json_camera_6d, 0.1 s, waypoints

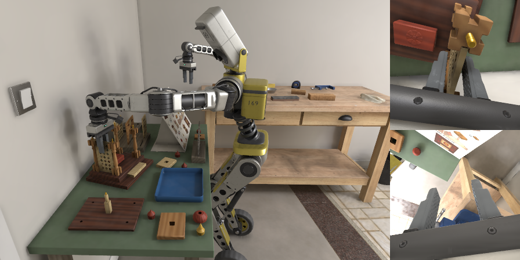R -45 -313 1577, 0 92 39, -67 -29 68, 46. L -385 78 1040, 0 92 39, -31 37 -88, 22. Base. Camera 633, 0 -92 -39
{"right": {"position": [-0.045, -0.313, 1.577], "rotation": [-0.743, 0.266, -0.614, -0.669, -0.290, 0.684], "gripper": 0.046}, "left": {"position": [-0.385, 0.078, 1.040], "rotation": [0.951, 0.120, -0.284, -0.308, 0.369, -0.877], "gripper": 0.022}, "base": [0.000, 0.000, 0.000]}

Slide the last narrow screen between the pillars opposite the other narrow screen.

{"right": {"position": [-0.045, -0.313, 1.577], "rotation": [-0.735, 0.270, -0.622, -0.678, -0.286, 0.677], "gripper": 0.046}, "left": {"position": [-0.385, 0.031, 1.025], "rotation": [0.949, 0.120, -0.293, -0.316, 0.369, -0.874], "gripper": 0.022}, "base": [0.000, 0.000, 0.000]}
